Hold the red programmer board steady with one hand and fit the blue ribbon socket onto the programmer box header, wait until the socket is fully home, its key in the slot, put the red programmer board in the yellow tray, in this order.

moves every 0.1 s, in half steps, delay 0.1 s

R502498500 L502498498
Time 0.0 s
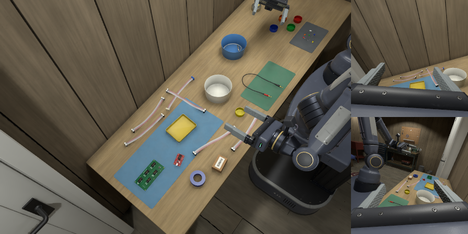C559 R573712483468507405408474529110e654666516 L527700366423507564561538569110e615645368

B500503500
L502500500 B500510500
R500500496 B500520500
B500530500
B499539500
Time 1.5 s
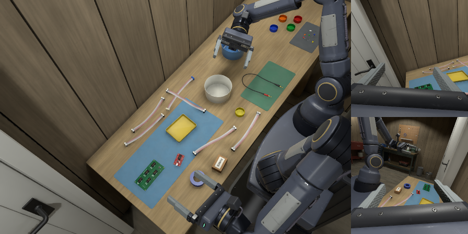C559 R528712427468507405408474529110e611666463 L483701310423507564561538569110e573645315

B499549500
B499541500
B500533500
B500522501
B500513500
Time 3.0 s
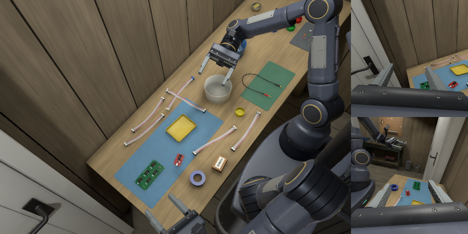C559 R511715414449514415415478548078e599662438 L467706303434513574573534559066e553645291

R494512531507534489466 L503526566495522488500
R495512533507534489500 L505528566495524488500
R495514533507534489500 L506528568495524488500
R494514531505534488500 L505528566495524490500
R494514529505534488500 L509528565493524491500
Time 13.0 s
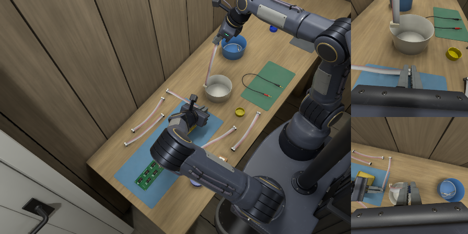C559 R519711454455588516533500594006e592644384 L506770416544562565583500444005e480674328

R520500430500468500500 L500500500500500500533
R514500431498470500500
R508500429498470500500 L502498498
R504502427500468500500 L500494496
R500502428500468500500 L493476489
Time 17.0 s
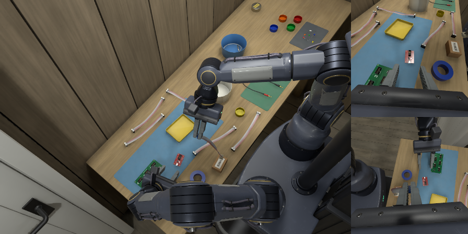C559 R497714355480588457409500541006e585647370 L470763345532563571591500459046e493661290

hold
hold
L504500504500500500494
L509506515500498500500
L517516531
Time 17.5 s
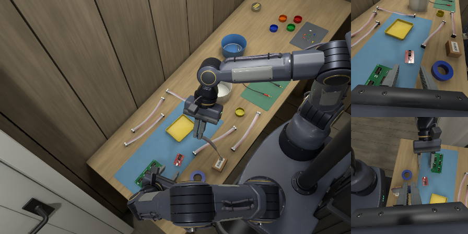C559 R497714355480588457409500541006e585647370 L470763345532563571591500459046e493661290

L521524540500496500500
L522530544
L517532535500498502500
L512530521
L509522511500498500500
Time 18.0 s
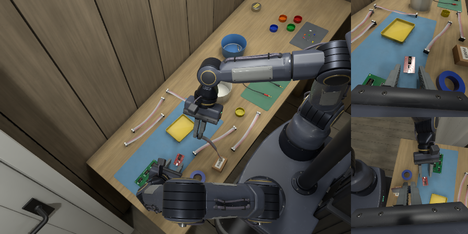C559 R497714356480588457409500541006e585647370 L475771356530563572592500461040e487665293

L504514506
L502508502
hold
R502500502
hold
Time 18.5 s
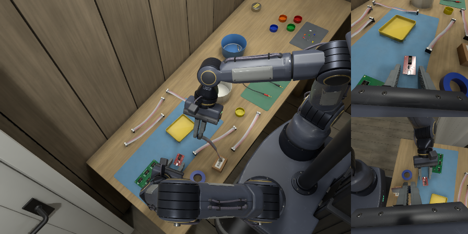C559 R497714355480588457409500541006e585647370 L475773357530563572592500462040e485667293

hold
hold
L502500500
L502498500498502500460
hold
hold
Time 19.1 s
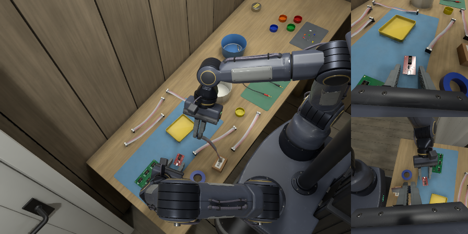C559 R497715356480588457409500541006e584647370 L475773357531563572592500461040e485667293

hold
hold
hold
R504502500
R501522492
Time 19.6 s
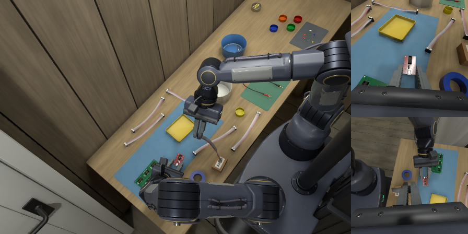C559 R497715356480588457409500541006e585647370 L475773357531563571592500461029e485666294

R497544484500498500500
R491566483 L502498500
R485584489500498500500
R482588505
R482588522500498500500e442524497
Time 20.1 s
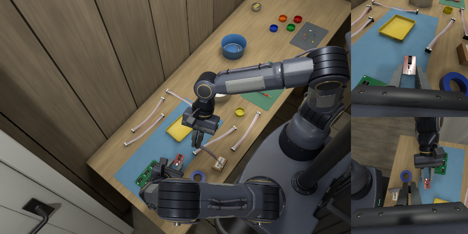C559 R494731353482588457408500540006e575651367 L475773357531563571592500461029e485666294

R479582536e440526505
R478574546e439528517
R476574554500500502500e438532523
R476570552e440534525
R480562548e446532526
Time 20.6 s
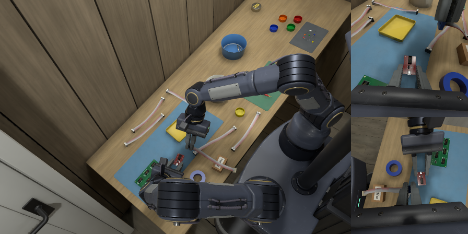C559 R487754364482588457408500539006e559659371 L475773357531563571592500461029e485666294

R483552541e456530524
R486538531e467526519
R494524521e477518512
R499512510
R500502504
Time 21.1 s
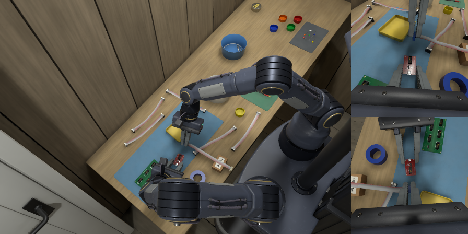C559 R483765373482588457408500539006e551664376 L475773357531563571592500461029e485666293

hold
hold
R497500486
R487502469
R482504457
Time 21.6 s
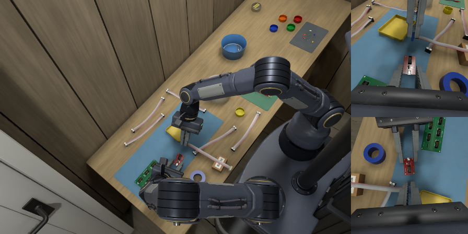C559 R482765372482588457408500539006e550664375 L475773357531563571592500461029e485666294

R482504455498500500500
R485504463
R492506475
R497506484
R499504490
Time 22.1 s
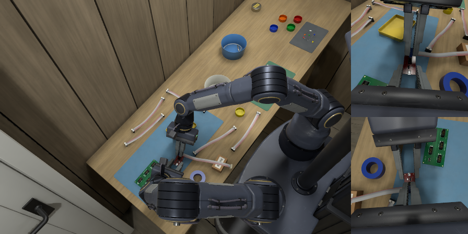C559 R477767361482588456408501539006e548668370 L475773357531563571592500461029e485666294

hold
hold
hold
hold
R502502502
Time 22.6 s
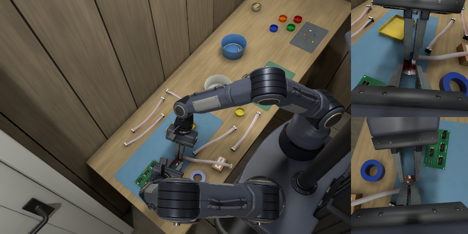C559 R477768360482588456408500539005e548668370 L475773357531563571592500461029e485666294

R500504502
R500504500
R502506500
R504508502
R504512502
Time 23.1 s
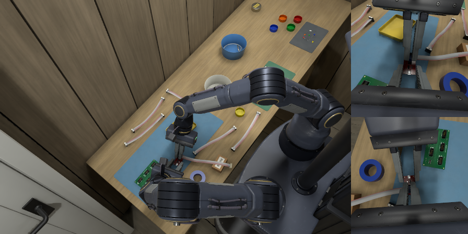C559 R477769360482588456408500539005e547668370 L475773357531563571592499461029e485666294

R504516502
R504520500
R504522500
R504526500
hold
hold
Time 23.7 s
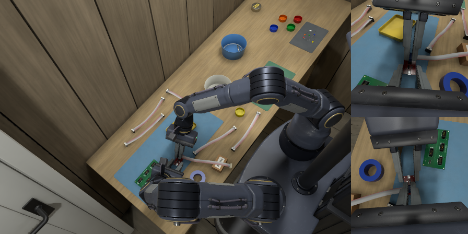C559 R477769360481587455408500539005e547669371 L475773357531563571592500461029e485666294

hold
R504514502
R504504502
R504498500500500500500
R504494500496500502500
R502494500492500505500e501498508
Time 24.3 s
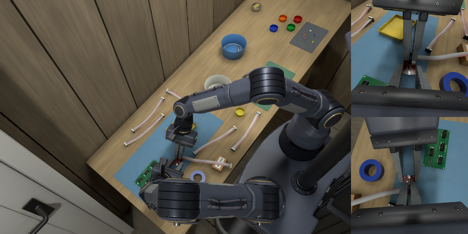C559 R477768360481587455408500539005e547668372 L475773357531563571592500461029e485666293

R502494500492500505500
hold
hold
hold
hold
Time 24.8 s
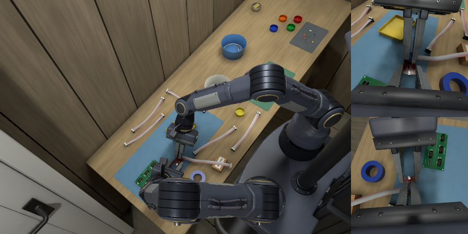C559 R477768360479585452408500539005e547668373 L475773357531563571592500461029e486666293

R502500500508500497500
R502498500515500493500
R504498498512500495500
hold
R502500502
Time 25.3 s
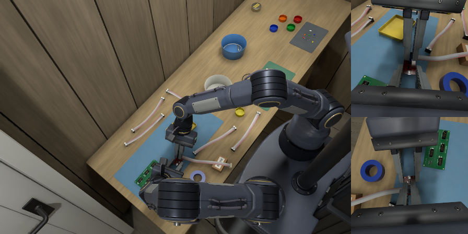C559 R477768360482589458408500539005e548668368 L475773357531563571592500461029e486666293

hold
hold
hold
hold
R502500500
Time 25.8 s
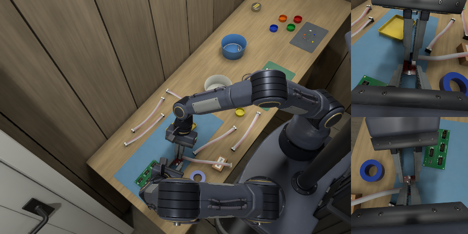C559 R477768360482589458408500539005e548668368 L475773357531563571592500461029e485666294

hold
R502502500
R502504502
hold
R502504502
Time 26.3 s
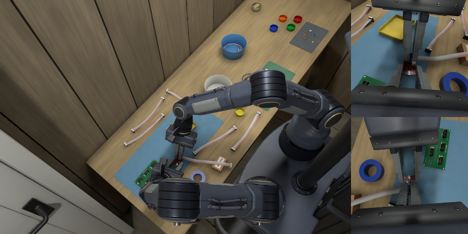C559 R477768360482589458408500539005e548669368 L475773357531563571592500461029e485666294

hold
hold
R502504502
R502508502
R502510502
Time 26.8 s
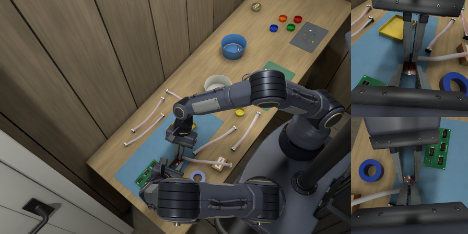C559 R477769360482589458408500539005e547669368 L475773357531563571592499461029e485666294

R502512502
R502514500
R504516500
hold
hold
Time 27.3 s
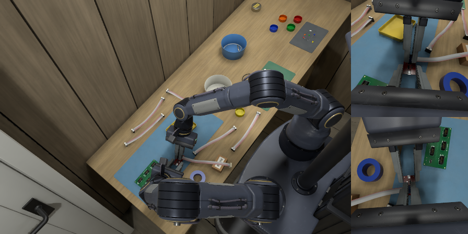C559 R477770360482589458408500539005e547669369 L475773357531563571592499461029e485666294

hold
R502510500
R502506500
R502502500502500500514
R502500500502500500513
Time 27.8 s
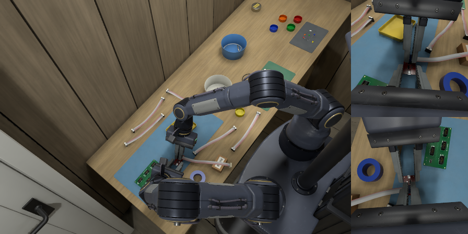C559 R477770360482589458408500539005e547669369 L475773357531563571592499461029e485666294

hold
hold
hold
hold
R504494502
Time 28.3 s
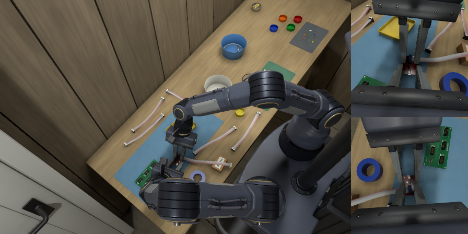C559 R477770360482589458408500539018e547670368 L475773357531563571592500461029e486666294

R509476511
R514456525
R527438538
R542434547500502500500
R558444551500506500500e554454518
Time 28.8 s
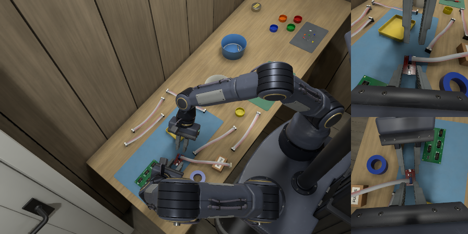C559 R482758368482589459408500540018e555661372 L475773357531563571592500461029e485666293

R570458550500510498500 L504494500
R576466552500516498500 L508472497
R579470554500518500500 L512446497
R583472553500520500500 L521420492
R583472553500520500500e576468518 L531404489
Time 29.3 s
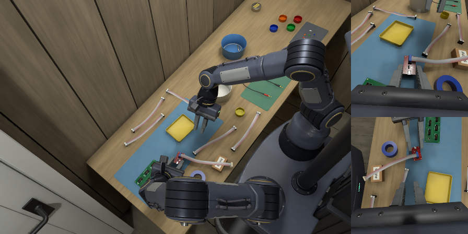C559 R502749382476589461415500553018e574649379 L478763356530563571592500461029e495659292

R580472552502520500500 L543404484
R578472552502520498500 L553410480
R581472554500520498500 L562414475
R579474554500518500500 L568420474
R570476548502516500500 L570422472500504500500
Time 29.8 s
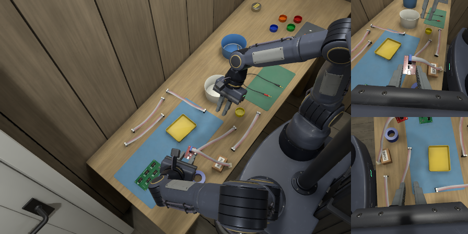C559 R524741397469589466427500568018e598643386 L492739350530563571592500461029e526648283

R560480541502514498500e576496524 L570424478500510500500
R544486528502512498500 L561432507502512498500
R530488520500508498500 L546442542502510498500
R515492511 L520466573500510500500
R504498506 L500488594500510500500
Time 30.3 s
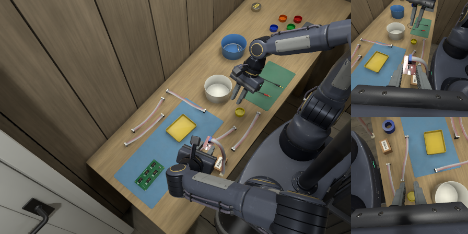C559 R535738404467589469433500574018e612643391 L505723353535564569589500454029e544647278

R498500502502500500500 L486504601502508500500
L480516600502508500500
L471538585502508500500
L459560566502506500500
R502500498 L452576548502504502500
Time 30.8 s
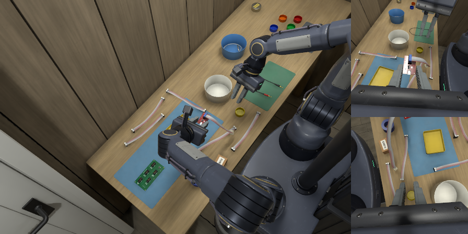C559 R534738404467589470433500574018e613643392 L499730380543563565584499446029e513650290

L449586536e399540546
L448590532
L450588530
L456578526
L464566521
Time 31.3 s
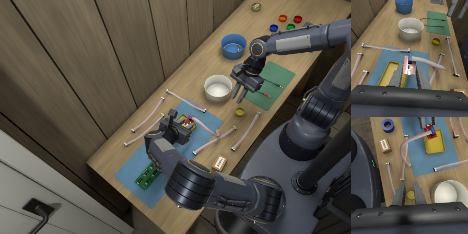C559 R534738404467589470433500574018e613643392 L486753389543563565583500445029e489662302

L473548516
L481534512
L492516505500500500500
hold
hold
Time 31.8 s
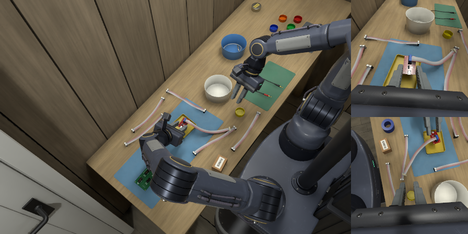C559 R534738404467589470433500574018e613643392 L481761392543563565583500445029e482668306

hold
hold
hold
R502498498
hold
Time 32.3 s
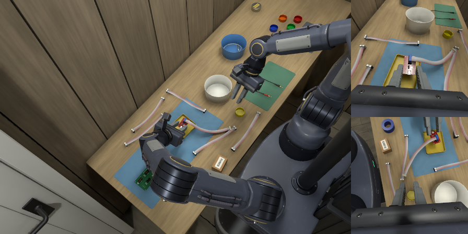C559 R534738404467589470433500574018e613643392 L481761392543563565583500445029e482668306

hold
hold
hold
hold
L494514502
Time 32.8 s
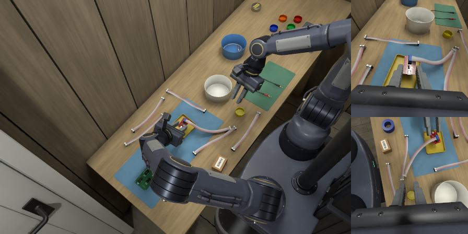C559 R534738404467589470433500574018e613643392 L481761392543563565583500445029e482668306

L488528503
L486538503
L486540503
L492534503
L498522500
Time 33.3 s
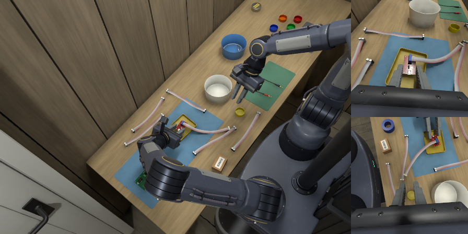C559 R534738404467589470433500574018e613643392 L478770393543563565583500445029e476675309

L500512500
L502508500
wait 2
L502500498500500500515
L502500498500500500511
hold
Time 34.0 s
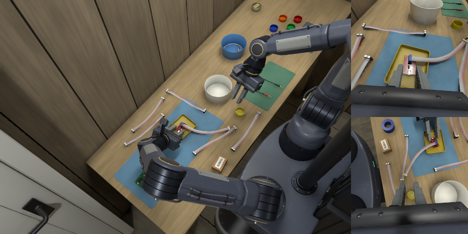C559 R534738404467589470433500574018e613643392 L478772393543563565584500445029e475676309

hold
hold
hold
L500496500
L498474494
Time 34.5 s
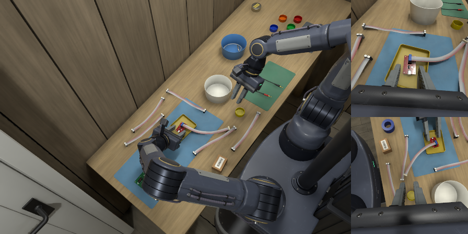C559 R534738404467589470433500574018e613643392 L478772393543563565584500445040e475676309

L493448485
L483428467
L472422456
L470432452
L474446456
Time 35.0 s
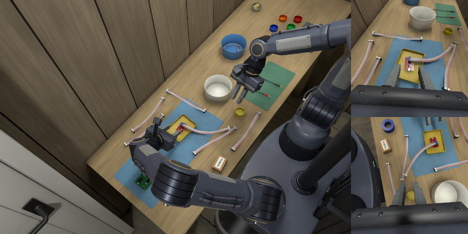C559 R534738404467589470433500574018e613643392 L472755384543563565584500445040e485666302

L479458466
L486472477
L493486489
hold
L502498498
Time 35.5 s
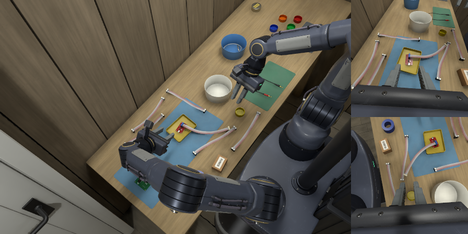C559 R534738404467589470433500574018e613643392 L468749379543563565584500445040e488663299

hold
L502498500
hold
hold
hold
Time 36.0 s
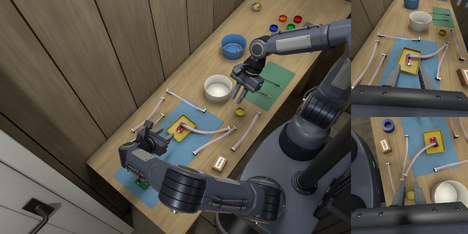C559 R534738404467589470433500574018e613643392 L468749379543563565584500445040e488663299

hold
hold
hold
hold
hold
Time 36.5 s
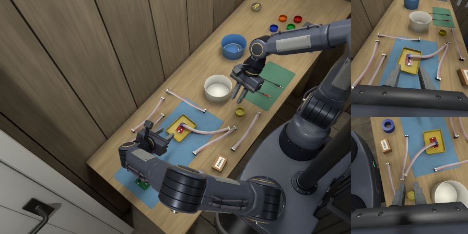C559 R534738404467589470433500574018e613643392 L468749379543563565584500445040e488663299

hold
hold
hold
hold
hold
